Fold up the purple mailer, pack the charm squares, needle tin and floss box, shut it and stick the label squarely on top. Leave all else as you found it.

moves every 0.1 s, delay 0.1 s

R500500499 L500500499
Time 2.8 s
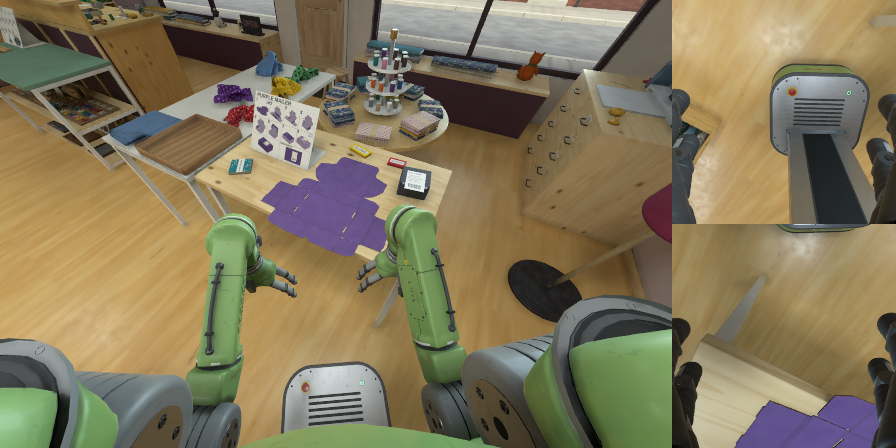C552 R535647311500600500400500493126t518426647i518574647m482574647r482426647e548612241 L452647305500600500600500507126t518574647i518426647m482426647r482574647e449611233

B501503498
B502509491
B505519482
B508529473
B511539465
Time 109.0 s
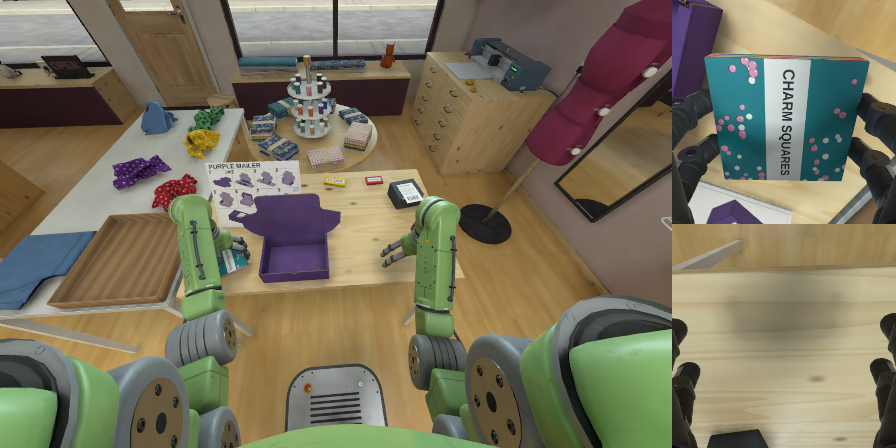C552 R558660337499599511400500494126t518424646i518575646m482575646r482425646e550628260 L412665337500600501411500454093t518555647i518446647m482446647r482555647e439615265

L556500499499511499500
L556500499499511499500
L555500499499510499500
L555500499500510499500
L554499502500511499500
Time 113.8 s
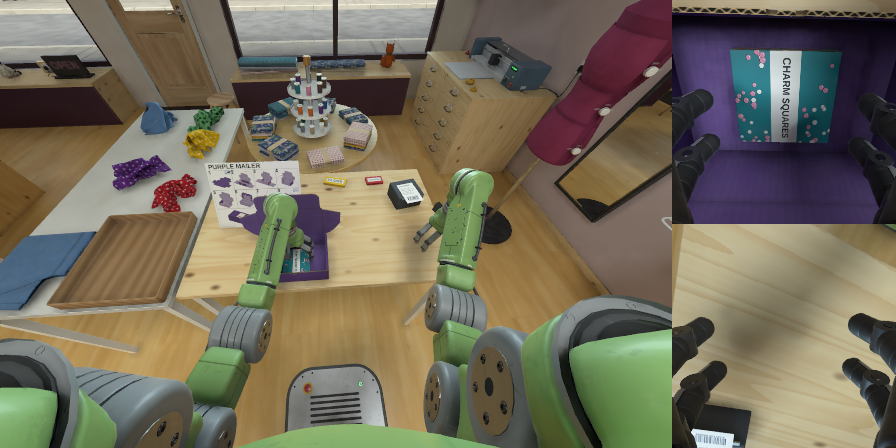C552 R584657355498600504414500449092t518444647i518553647m482553647r482447647e561616282 L461672348500600501400500493104t519561647i518441647m482441647r482561647e453618270

R539491527499479498500t500510501i500477499m500477499r500523499 L468467479501500501500
R539492527500480498500t500501500i500499500m500498500r500502500 L462473476502500501500
R539492527500480498500t500505500i500496500m500496500r500504500 L459475475503500500500
R539491527500480498500t500499499i500510500m500510500r500490500 L459476475503500500500
R536491525500481498500 L459476476502500501500
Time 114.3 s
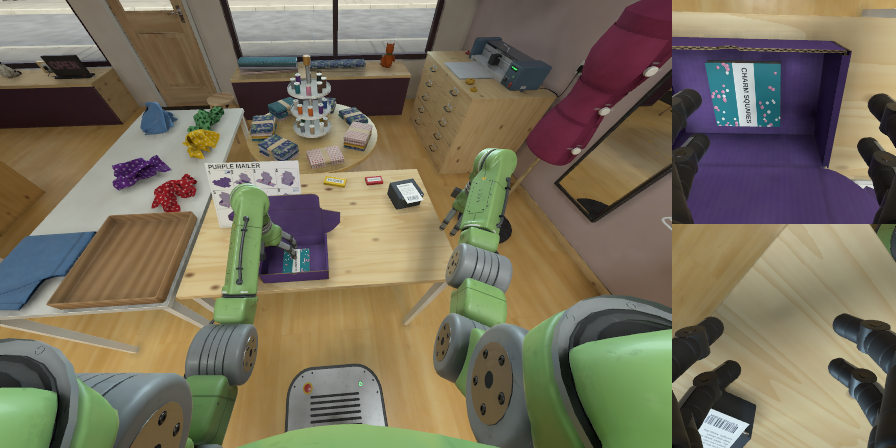C552 R604653369498600500438499422078t518450647i518544647m482544647r482456647e573603299 L447655338500600506400500493117t519567647i518434647m482434647r482567647e448613260

R523494515500487498500 L459476476502500501500e493496485
R509497505 L461477477502500500500e494499488
L474486484501500500500e496500494
L488494493e498498499
Le500499502
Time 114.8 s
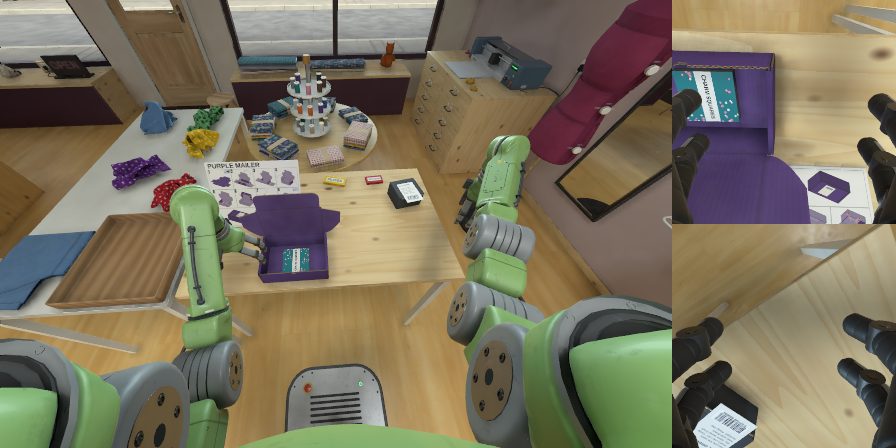C552 R614650376500600499454499411083t518450647i518549647m482550647r482450647e580593307 L428643328500599511400501493117t519567647i518434647m482434647r482567647e445611252

hold
hold
hold
R499498499
B501498503
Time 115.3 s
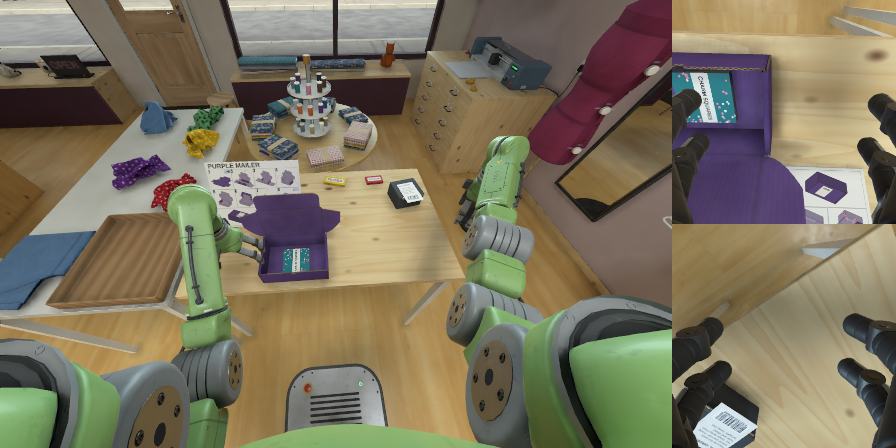C552 R614650376500600499453500411083t518450647i518549647m482550647r482450647e579593307 L428643328499600510400500493117t519567647i518434647m482434647r482567647e445611252

B504491512
L500500499 B509482526
B515472540
R503503501500500501500 B520463552
B524456562
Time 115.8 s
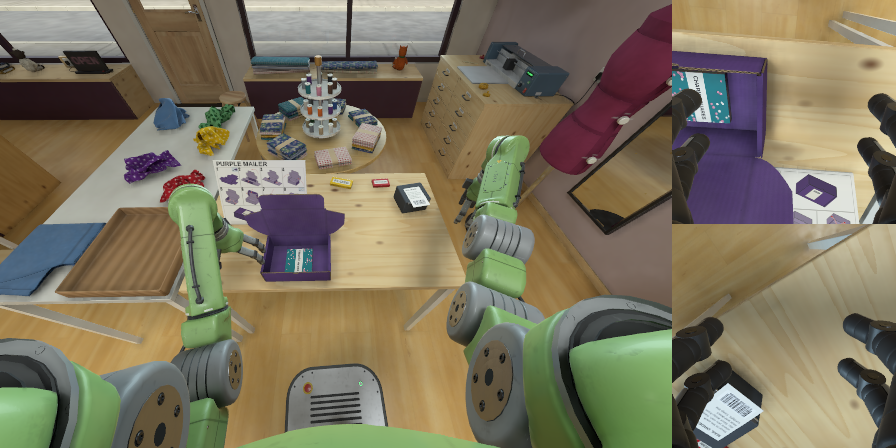C552 R615649377501600500453500412083t518450647i518549647m482550647r482450647e581593309 L429643328500599510400500493117t519567647i518434647m482434647r482567647e447611254

B527451570
B529447576
B530445579
B531445579
B530447577
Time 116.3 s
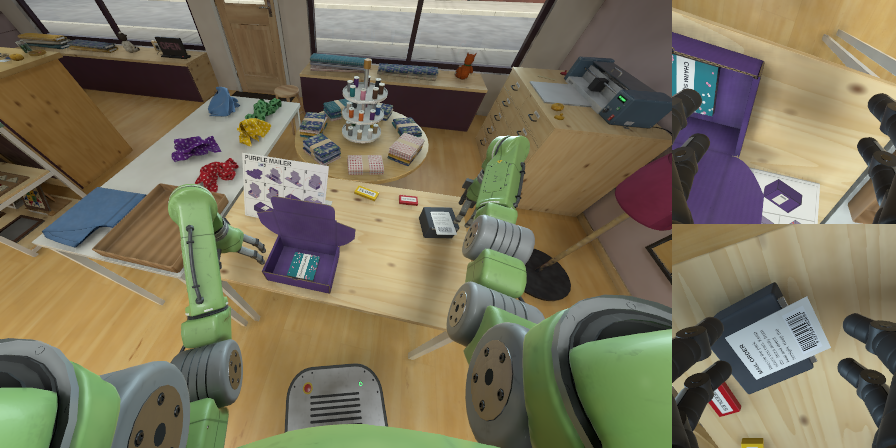C552 R614650376500600500453500412083t518450647i518549647m482550647r482450647e579593308 L428643328499600510400500493117t519567647i518434647m482434647r482567647e445611253

B528451572
B524456564
B520462554
B515470542
B510480529
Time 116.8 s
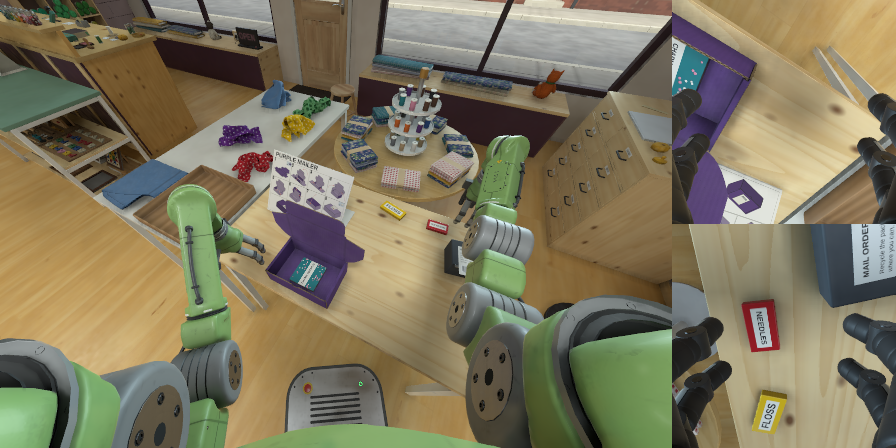C553 R613651376500600499453499412083t518450647i518549647m482550647r482450647e578593306 L427643327499600510400500493117t519567647i518434647m482434647r482567647e444611251

B505490514
hold
hold
hold
hold
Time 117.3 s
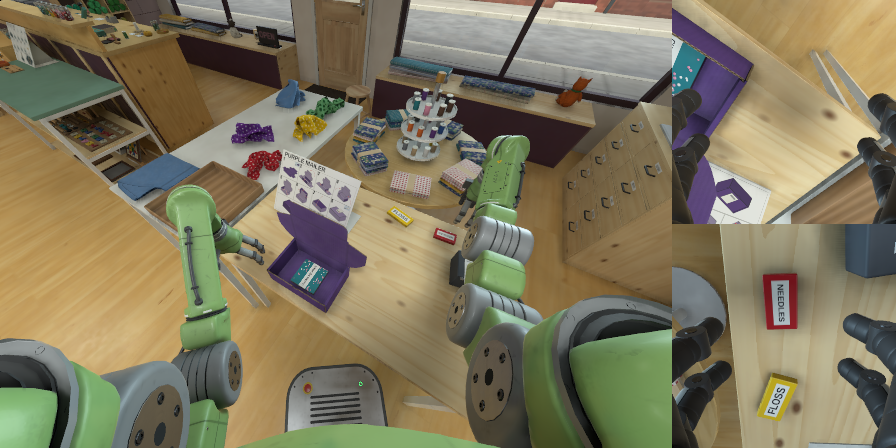C552 R614650376500600500453500412083t518450647i518549647m482550647r482450647e579594307 L428643327499600510400500493117t519567647i518434647m482434647r482567647e445611252

hold
hold
hold
hold
hold
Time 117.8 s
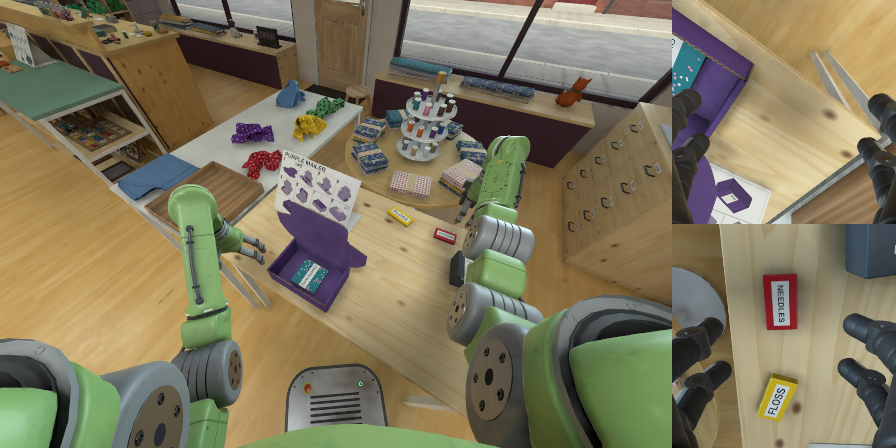C552 R614650376500600500453500412083t518450647i518549647m482550647r482450647e579593307 L428643327499600510400500493117t519567647i518434647m482434647r482567647e445611252

R499499498 L499501498
R499505499e500505501 L499506499e500506502
R499514499e500514501 L500514499e500514502
R499522499e500521501 L500522499e500522501
R499526499e500524501 L499527499e500526501
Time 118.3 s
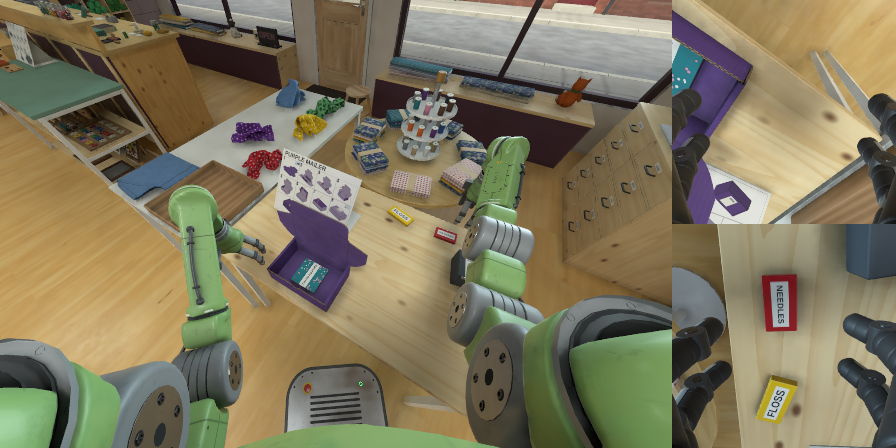C552 R614651376500600500453500412083t518450647i518549647m482550647r482450647e580594307 L428643328499600510400500493117t519567647i518434647m482434647r482567647e445611252

R499526499e500525501 L499528499e500526501
R499524498e500524501 L499525499e500525501
R499518498e500521501 L499519499e500521502
R499510498e500514501 L499510499e499514502
Re500507503
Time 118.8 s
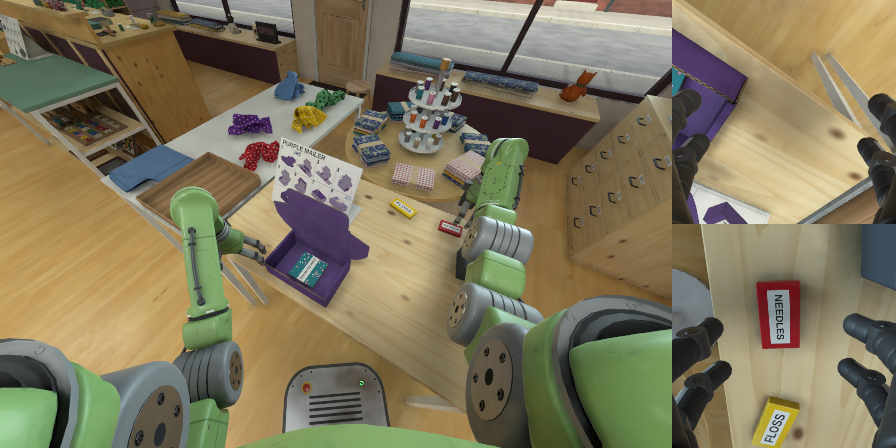C552 R614651376500600500453500412083t518450647i518549647m482550647r482450647e580594307 L428644328499600510400500493117t519567647i518434647m482434647r482567647e445612252

hold
hold
R499499499
Rt500503500
R498511501t500507500i500495500m500496500r500504500
R496529504
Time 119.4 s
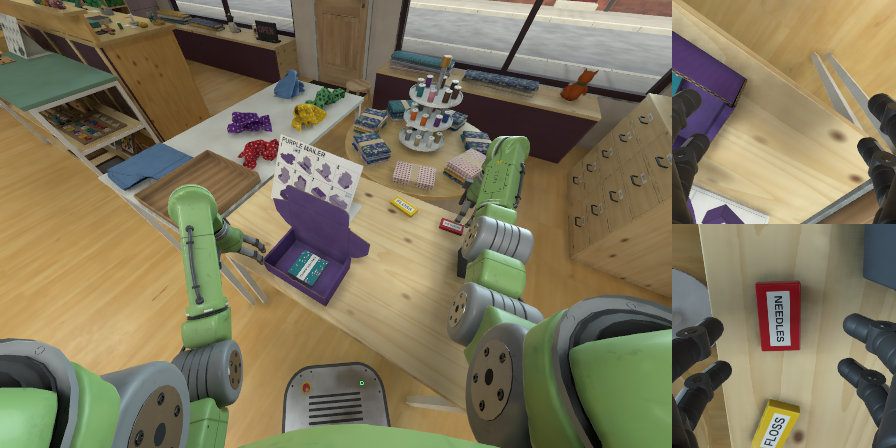C552 R614650376500600500453500412083t518451647i518549647m482550647r482450647e580594307 L428643328499600510400500493117t519567647i518434647m482434647r482567647e445611253

R495541505t500503500m500496500r500504500
R496542504i500495500m500495500r500504500
R498535502i500495500r500504500
R499524500t500503500i500495500m500495500r500504500
R499513499t500504500i500495500m500495500r500505500
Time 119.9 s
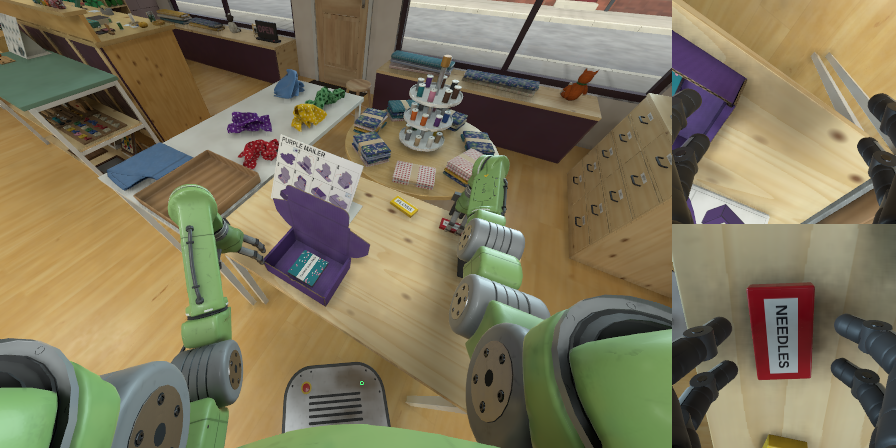C552 R612670378500600499453499412069t518456647i518542647m482543647r482456647e579599309 L428643328499600510400500493117t519567647i518434647m482434647r482567647e445611252

Rt500505500i500495500m500495500r500505500
Rt500505500i500495500m500495500r500505500
R500499499t500505500i500495500m500495500r500505500
Rt500505500i500495500m500495500r500505500
Rt500505500i500495500m500495500r500505500
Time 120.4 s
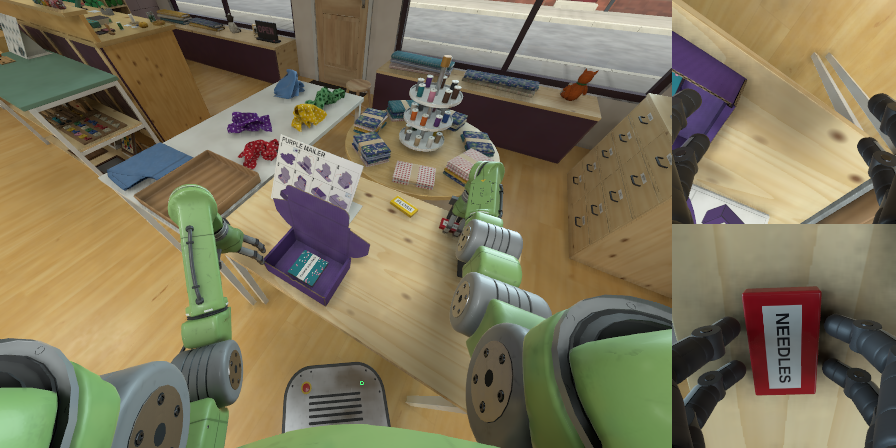C552 R612672379500600500453500412056t518463647i518536647m482537647r482462647e579599309 L428643328499600510400500493117t519567647i518434647m482434647r482567647e445611253

Rt500505500i500495500m500495500r500505500
Rt500505500i500495500m500495500r500505500
Rt500501500i500499500m500494500r500506500
Rm500499500r500506500
Rt500505498i500493498m500493498r500506498
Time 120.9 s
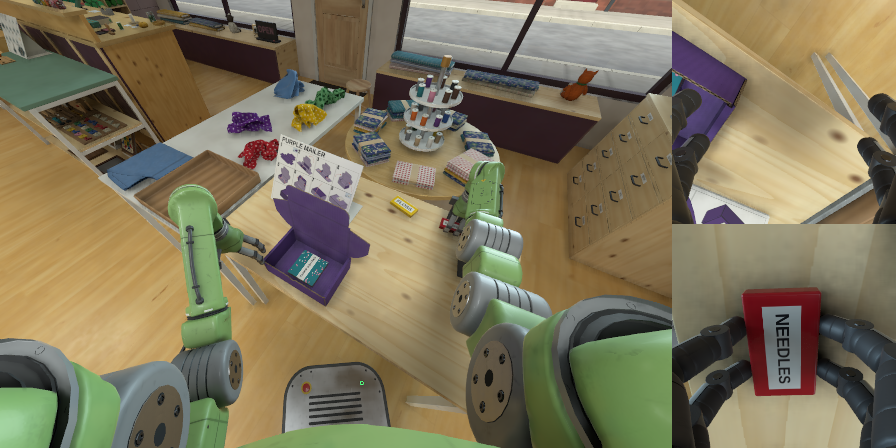C552 R613672379500600500453500412048t518468647i518532647m482532647r482468647e579599309 L428643328499600510400500493117t519567647i518434647m482434647r482567647e445611253

Rt500511497i500484496m500485496r500514496
R499499498t500516496i500477493m500477493r500521494
hold
R498498498i500479494m500479494
hold
hold
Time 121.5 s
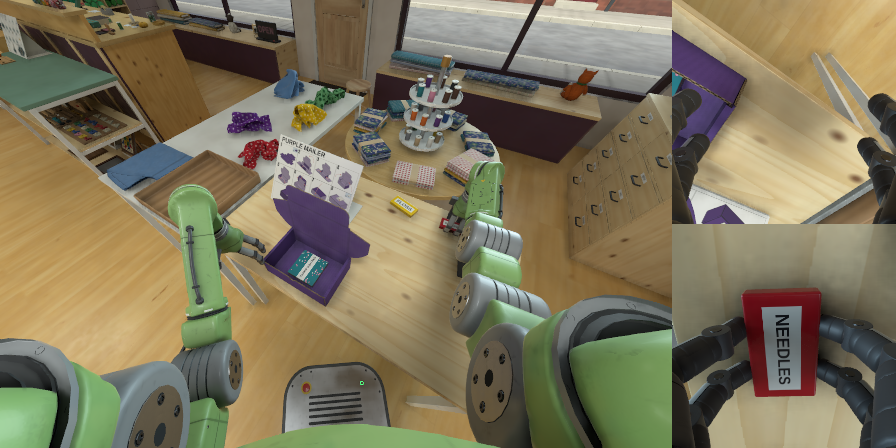C552 R612672378500600500453500412044t518469646i518530646m482530646r482470646e579600309 L428643328499600510400500493117t519567647i518434647m482434647r482567647e445611252

hold
R500489499
R500477499
R500464499
R499457498500499500500
R499453498
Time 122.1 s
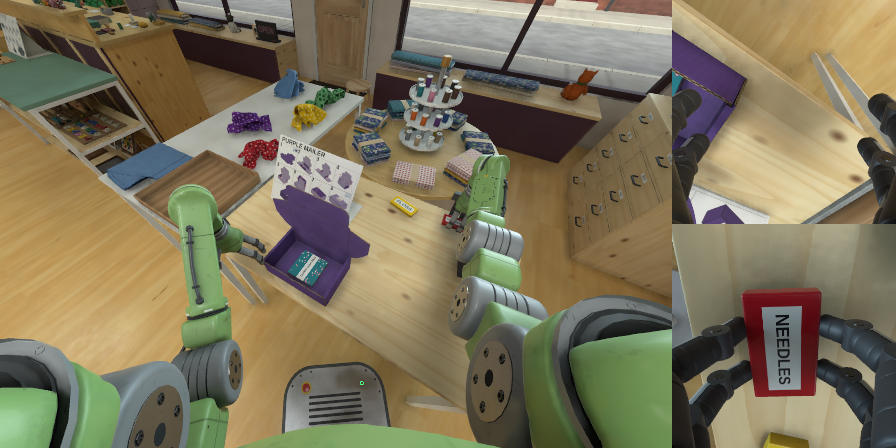C552 R612664378500600500453500412044t518469646i518530646m482530646r482470646e579598308 L428643328499600510400500493117t519567647i518434647m482434647r482567647e445611252

R499455499
R499471499
hold
hold
hold
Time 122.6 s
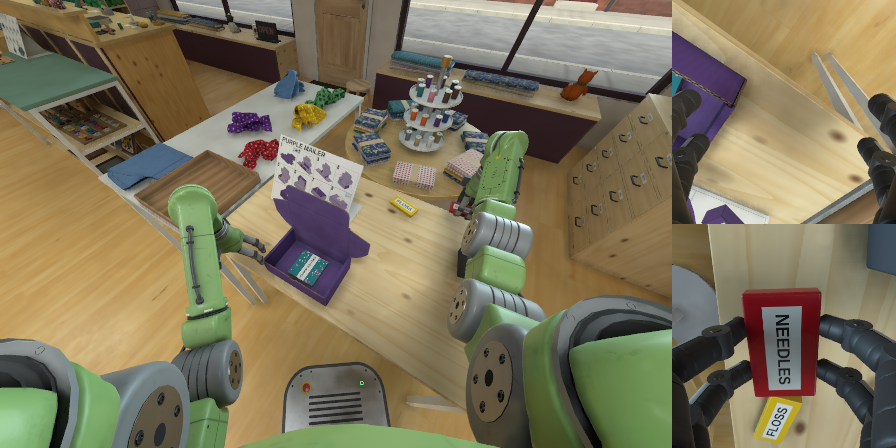C552 R612648378500600500454500411044t518469646i518530646m482530646r482470646e579592309 L428643328499600510400500493117t519567647i518434647m482434647r482567647e445611253

R500496498 L500498498
R499489498e500489500 L499491498e500491501
R499481498e500480500 L499482499e500482501
R499474499e500473501 L499475499e500475502
R499473498e500473501 L499474498e500474501
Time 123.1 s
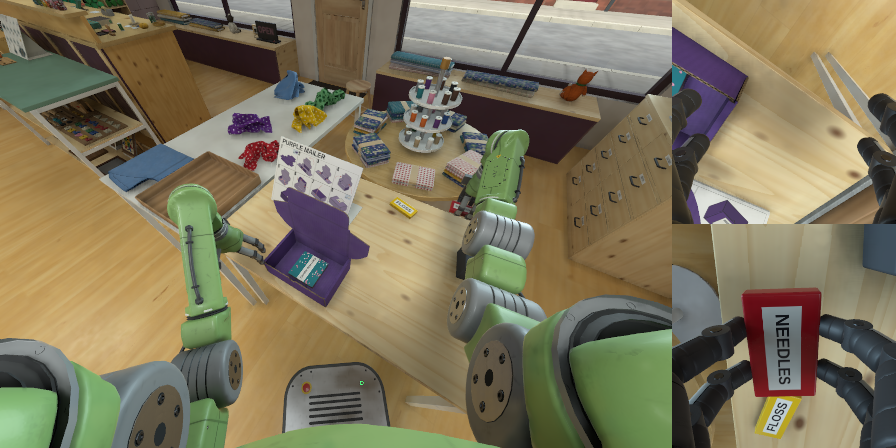C552 R612647378500600500454500411044t518469646i518530646m482530646r482470646e579592309 L428643327499600510400500493117t519567647i518434647m482434647r482567647e445611252

R499472499e500473501 L499473499e500474501
R499476499e500476501 L499477499e500477502
R499483499e500482501 L500484499e500483501
Re500491500 L500493499
hold
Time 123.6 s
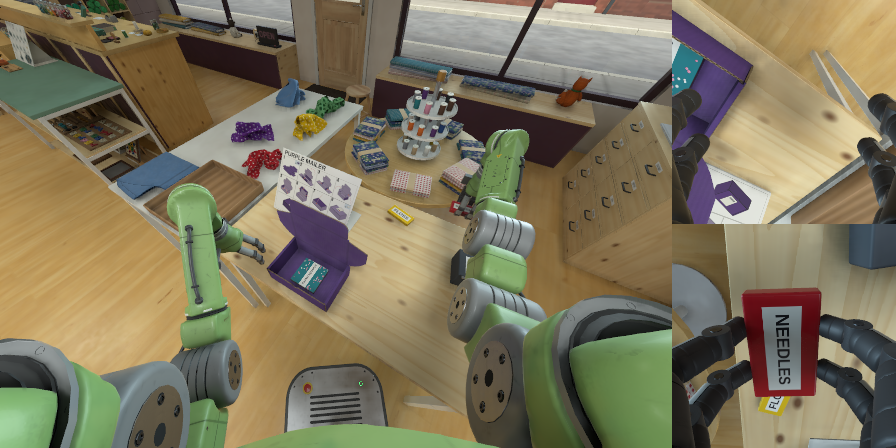C552 R613647378500600500454500411044t518469646i518530646m482530646r482470646e579591309 L428643328499600510400500493117t519567647i518434647m482434647r482567647e445611252

hold
hold
hold
B500501499
B499506495
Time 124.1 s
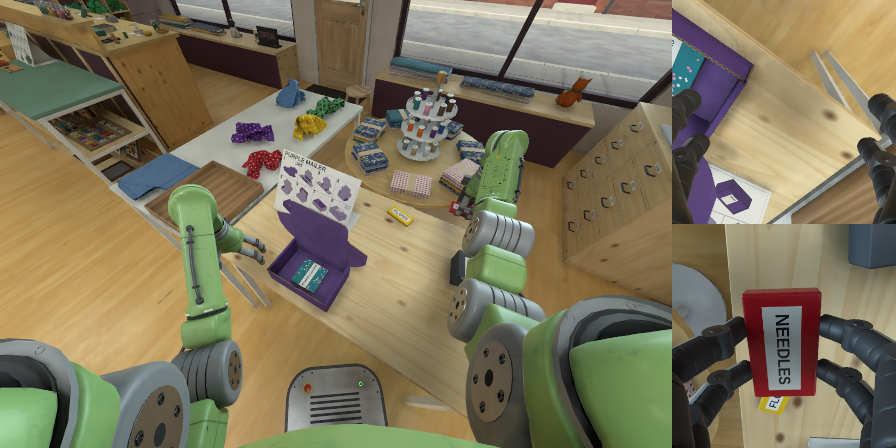C552 R612648378500600500454500411044t518469646i518530646m482530646r482470646e579591309 L428643328499600510400500493117t519567647i518434647m482434647r482567647e445611252

B496515486
B494525476
B491535467
B490544460
B488553452
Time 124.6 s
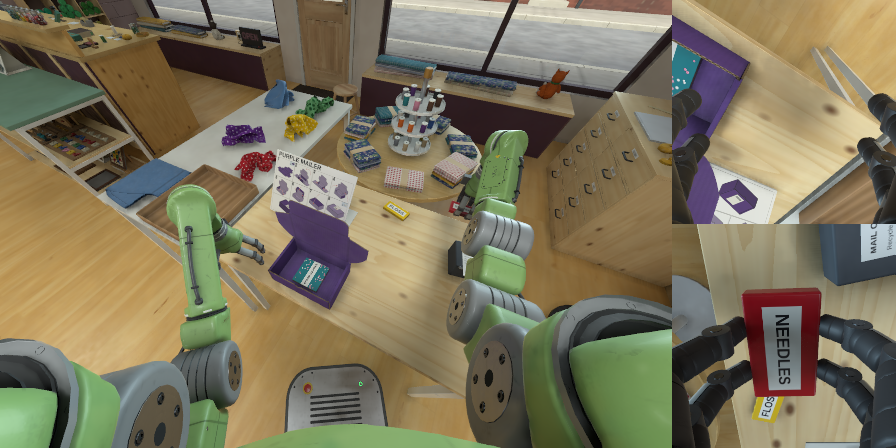C553 R611648378500600500454500411044t518469646i518530646m482530646r482470646e578591310 L427643327499600510400500493117t519567647i518434647m482434647r482567647e445611251

B487559446
B486564440
B486568437
B486570436
B486570436
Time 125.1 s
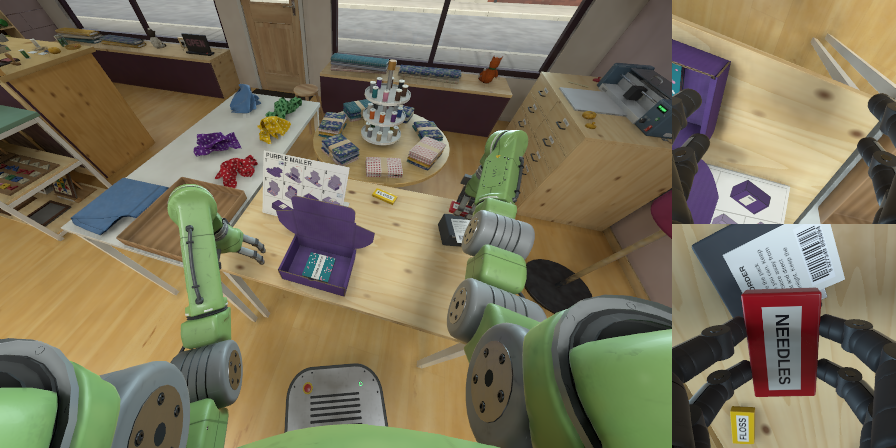C552 R612648379500600500454500411044t518469646i518530646m482530646r482470646e580591312 L428643328499600510400500493117t519567647i518434647m482434647r482567647e447611253

B486569436
B486566438
B487561443
B488556449
B490548456
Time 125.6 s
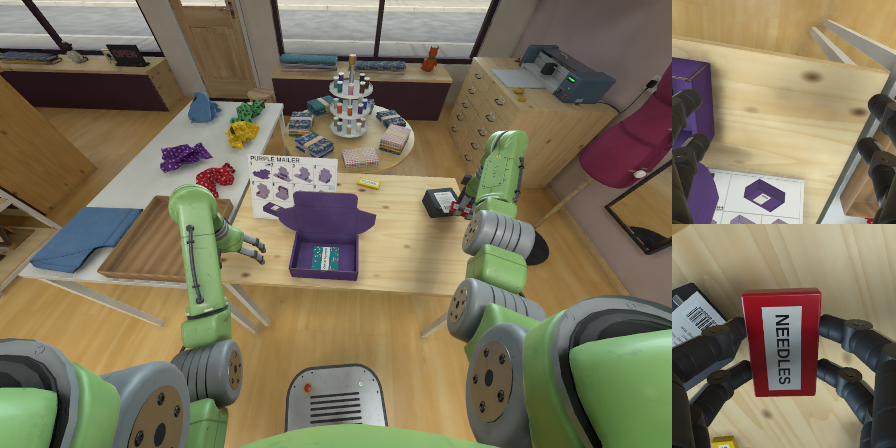C552 R613647379500600500454500411044t518469646i518530646m482530646r482470646e581591312 L428643328499600510400500493117t519567647i518434647m482434647r482567647e448611253

B491539463
B493529472
B495520482
B497510491
hold
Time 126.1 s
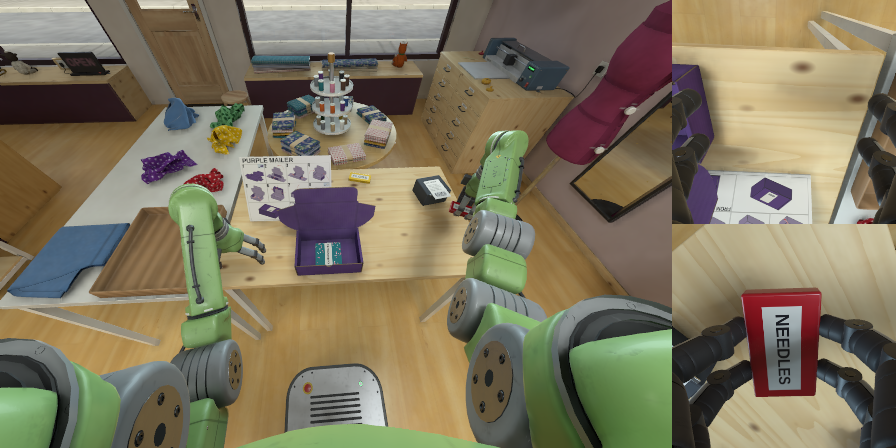C552 R613647379500600500454500411044t518469646i518530646m482530646r482470646e580591309 L429643328500600510400500493117t519567647i518434647m482434647r482567647e446611253

hold
hold
hold
hold
hold
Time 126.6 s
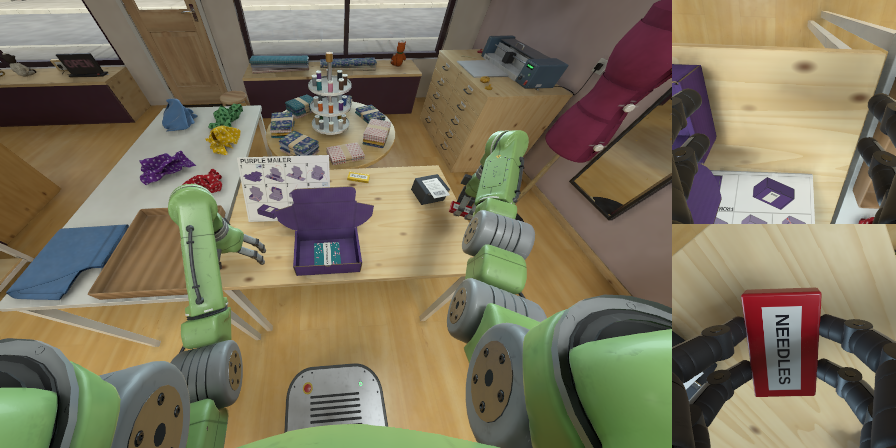C552 R612648378500600500454500411044t518469646i518530646m482530646r482470646e579591309 L428643327499600510400500493117t519567647i518434647m482434647r482567647e445611252

hold
hold
hold
R481499487500505500500
R462499474500510500500
